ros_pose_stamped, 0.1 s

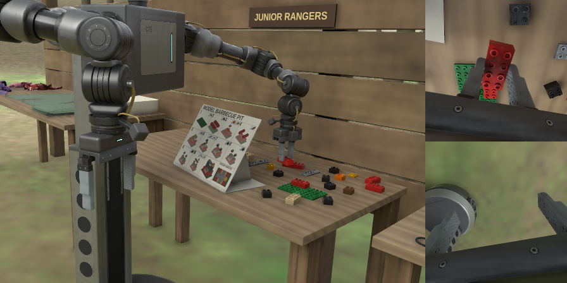R 397 -594 252, 0 0 -100, 0 -100 0, 110. L 479 389 100, 0 0 -100, 57 82 0, 31. Base. Camera 892 -1209 541, -41 88 -23, 90 42 3
right_pose: {position: {x: 0.3969, y: -0.5943, z: 0.2524}, orientation: {x: -1.000, y: 0.002, z: 0.001, w: 0.000}}
right_gripper: {position: 0.1100}
left_pose: {position: {x: 0.4790, y: 0.3889, z: 0.0999}, orientation: {x: -0.296, y: -0.955, z: -0.001, w: 0.003}}
left_gripper: {position: 0.0306}
base: {forward: 0.0000, left: 0.0000, turn_left: 0.000}

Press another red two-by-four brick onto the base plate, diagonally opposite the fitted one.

right_pose: {position: {x: 0.3966, y: -0.5941, z: 0.2525}, orientation: {x: -1.000, y: 0.002, z: 0.001, w: 0.001}}
left_pose: {position: {x: 0.5197, y: 0.3420, z: 0.0887}, orientation: {x: -0.261, y: -0.965, z: -0.001, w: 0.000}}
left_gripper: {position: 0.0002}
base: {forward: 0.0002, left: 0.0000, turn_left: 0.000}
